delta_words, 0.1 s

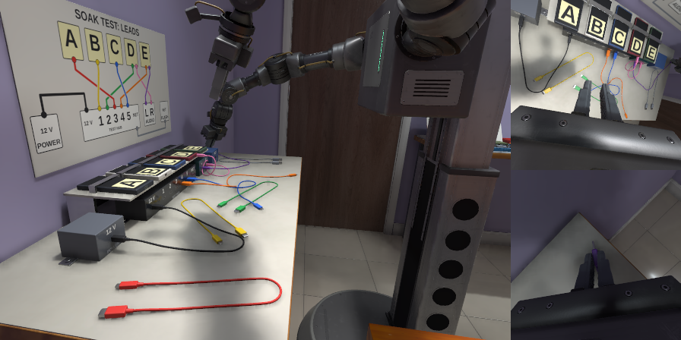R -217 292 1331, -37 87 34, 68 0 73, 8. L -86 18 661, -34 88 34, 15 -31 94, 16. Base. Camera 321, 0 29 96, 100 -2 0

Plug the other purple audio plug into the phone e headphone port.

R right 2 up 36 near 5 ccw 2 close 8 L right 1 B500500500
